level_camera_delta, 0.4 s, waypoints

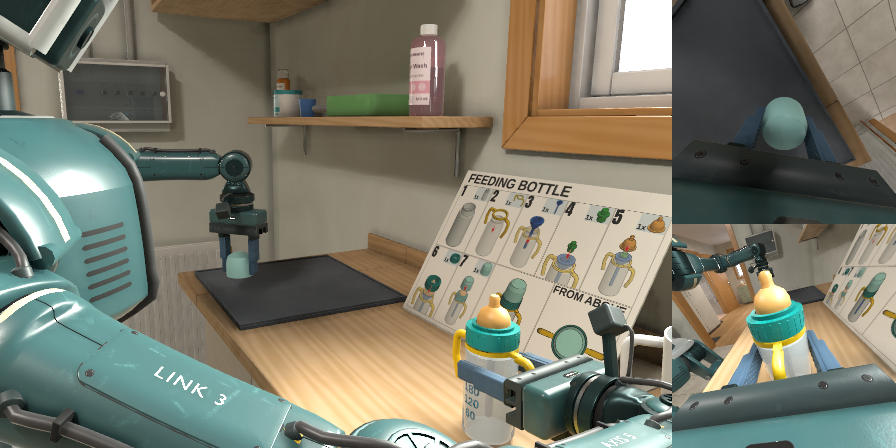R 179 279 573, -50 9 86, 86 -1 50, 59. L -198 300 1061, 0 100 0, -93 0 37, 52. Base. Camera 1244, 0 19 98, 100 0 0

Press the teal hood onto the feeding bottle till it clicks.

R500501500500500500487 L586463389500507500491 B500500500
